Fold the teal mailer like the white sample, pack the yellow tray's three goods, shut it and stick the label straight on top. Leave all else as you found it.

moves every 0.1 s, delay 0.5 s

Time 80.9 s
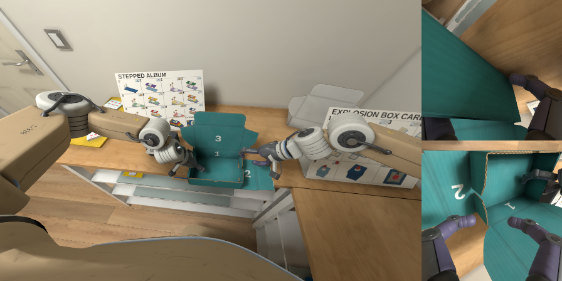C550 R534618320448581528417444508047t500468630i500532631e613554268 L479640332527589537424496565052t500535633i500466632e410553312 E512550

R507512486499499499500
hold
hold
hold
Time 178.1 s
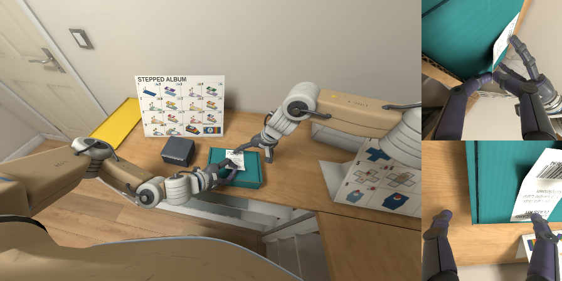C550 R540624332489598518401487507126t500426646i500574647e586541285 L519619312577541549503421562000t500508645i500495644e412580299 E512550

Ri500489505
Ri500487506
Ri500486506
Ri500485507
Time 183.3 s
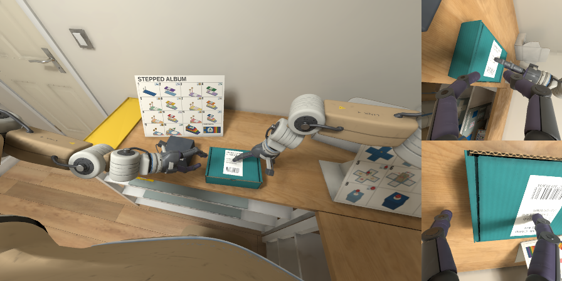C550 R539626323487597520402485509126t500426646i500578645e591541283 L487608315578550537545413522037t500527646i500473646e379551295 E512550

Ri500482509
Ri500480509
Ri500479509
R500507497i500477509
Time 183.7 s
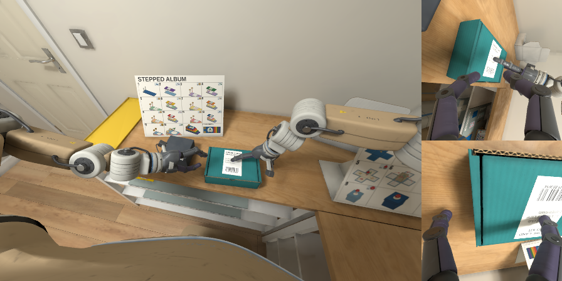C550 R539628324484597520402482508126t500425646i500585641e593543283 L487608315578550537545413522037t500527646i500473646e379551295 E512550

R500497497i500476509
R500487496i500475509
R500482490i500476508
R500483483
R499489479i500503499
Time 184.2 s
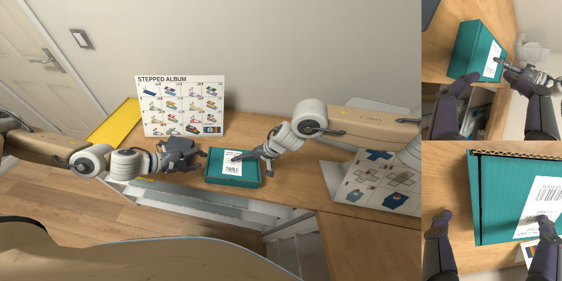C550 R539628324483596520402481508126t500426646i500583642e594543283 L487608315578550537545413522037t500527646i500473646e379551295 E512550

R498495479i500514496e500492500
R499505486i500515495e498493501
R499513493i500511496e498501501
R500516497
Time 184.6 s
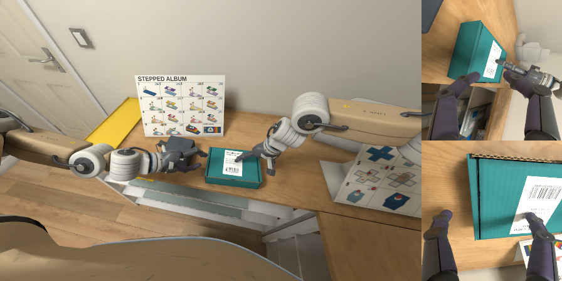C550 R539623321487597519402485508120t500426646i500562651e593540282 L487608315578550537545413522037t500527646i500473646e379551294 E512550

R501515498
R502513498
R500514498
R499513498i500494503
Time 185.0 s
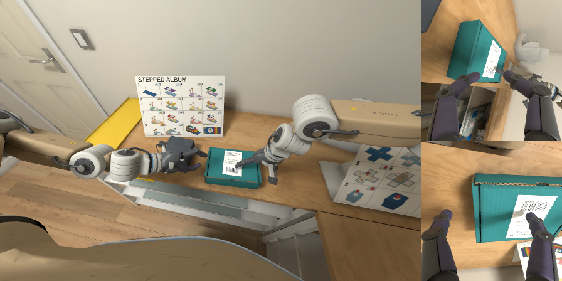C550 R538622314489597519401487509126t500426646i500569649e593537283 L487608315578550537545413522037t500527646i500473646e379551295 E512550

R498511498i500491505
Ri500487506
Ri500485507
Ri500483508
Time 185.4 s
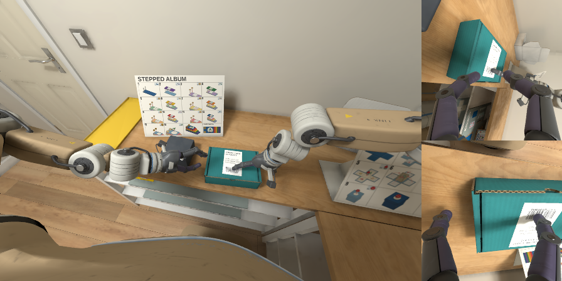C550 R538627314486597520402484508126t500426646i500579644e594540282 L487608315578550537545413522037t500527646i500473646e379551295 E512550

Ri500481508
Ri500480508
Ri500478509
Ri500477509
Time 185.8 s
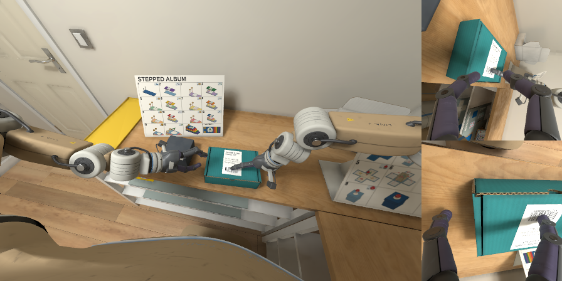C550 R538628314484597520402482508126t500425646i500584642e596541282 L487608315578550537545413522037t500527646i500473646e379551295 E512550

Ri500476509
Ri500475509
Ri500474509
Ri500473509
Ri500472509
Ri500471509 L501499499
Ri500470509
Ri500469509
Ri500468509
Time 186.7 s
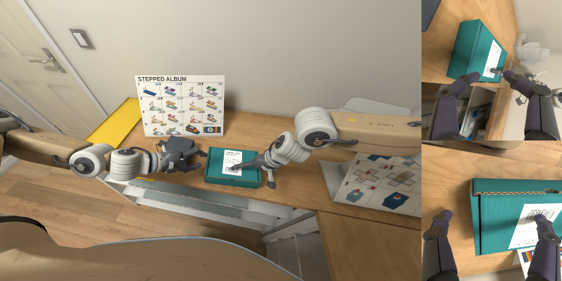C550 R538628314482596520402480508126t500426646i500580644e597541282 L487608315578550537545413522037t500527646i500473646e379551295 E512550

Ri500467509
Ri500467509
R503504497i500466509
R503492497i500465509
R503483498
R503479498i500473506
R511477497i500489502
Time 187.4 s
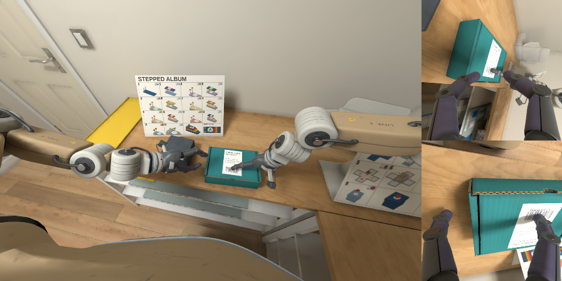C550 R538627314482596520402480508126t500426646i500578645e597541282 L487608315578550537545413522037t500527646i500473646e380551296 E512550

R527474495i500518496
R538473494i500527494e529478483
R542472493i500525493e532473478
R538475494e527475478 L501499499
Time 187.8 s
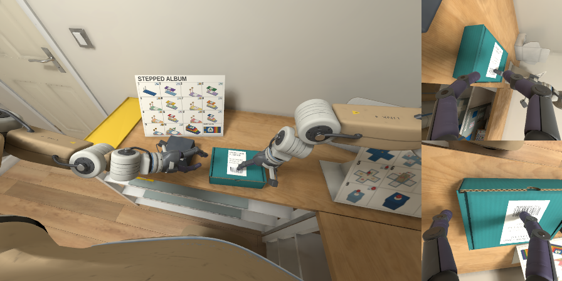C550 R538622313486597519402484508109t500426646i500551653e595538282 L487608315578550537545413522037t500527646i500473646e380551295 E512550

R529481495
R519487496
R508494498
hold
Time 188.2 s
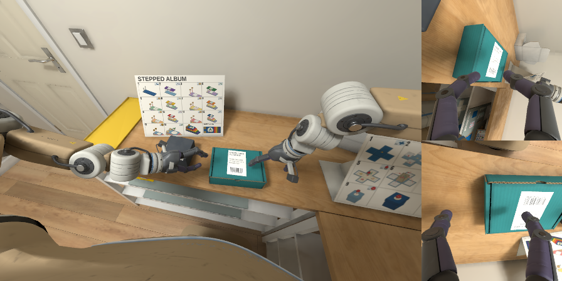C550 R550611312488597519401487508122t500426646i500565650e603530278 L487608315578550537545413522037t500527646i500473646e379551295 E512550

hold
hold
hold
hold
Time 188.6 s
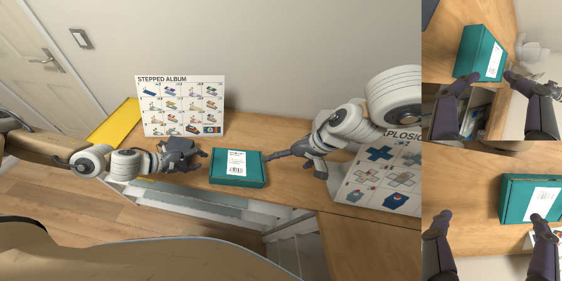C550 R561605310488597519401487508126t500425646i500573647e612523270 L487608315578550537545413522037t500527646i500473646e379551295 E512550

R501500499
hold
hold
hold
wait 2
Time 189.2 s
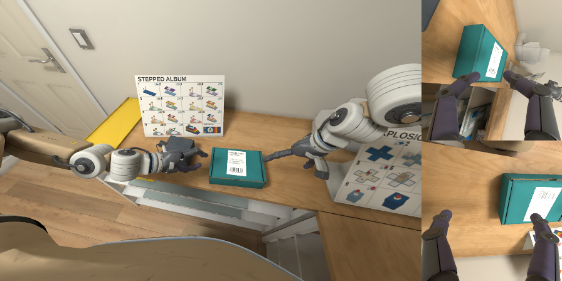C550 R561605311489598519401487508126t500426646i500574647e612523269 L487608315578550537545413522037t500527646i500473646e379551295 E512550

hold
hold
hold
hold
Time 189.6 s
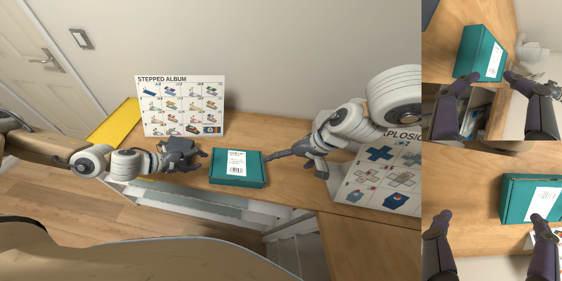C550 R562605311489598519401487508126t500426646i500574647e612523269 L487608315578550537545413522037t500527646i500473646e379551295 E512550

hold
hold
hold
hold
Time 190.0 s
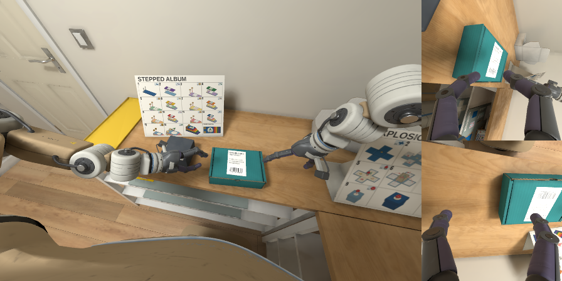C550 R562605311489598519401487508126t500426646i500574647e613523269 L487608315578550537545413522037t500527646i500473646e379551295 E512550

done
